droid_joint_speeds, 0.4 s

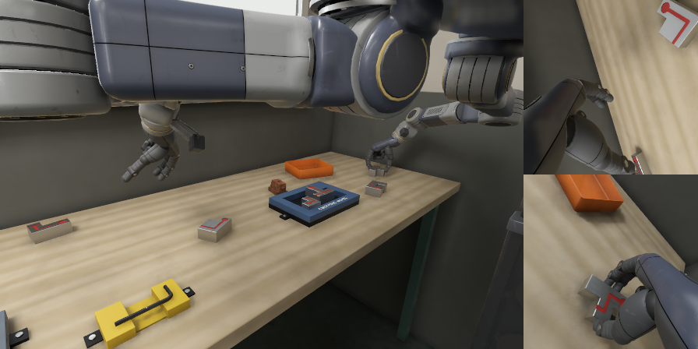R joints 86 74 -96 52 114 -54 -62, 448 -594 32, 0 0 -100, 96 27 0, 45, tips 15 15 124, 24 76 125, 6 76 125, -10 40 63, -21 39 57. L joints 74 90 -96 108 67 -48 -32, 516 318 167, 43 48 -77, -50 83 24, 88, tips 15 5 125, 24 -99 125, 6 -98 125, -10 -40 66, -22 -39 59. Torso joints 589. Base. Camera -105 518 377, 72 -62 -32, -65 -76 2

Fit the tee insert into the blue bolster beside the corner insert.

[0.03, 0.11, 0.09, 0.08, 0.02, -0.20, -0.04, 0.68, 0.000, 0.002, 0.000, 0.000, -0.003, -0.003, 0.000, 0.000, 0.000, 0.000, 0.000, -0.009, 0.001, 0.003, -0.005, 0.01, 0.00, 0.00, 0.01, 0.00, 0.01, -0.01, 0.07, 0.000, 0.000, 0.000, 0.000, 0.000, 0.000, 0.000, 0.000, 0.000, 0.000, 0.000, 0.000, 0.000, 0.000, 0.000, 0.000, 0.000, 0.000, 0.000]
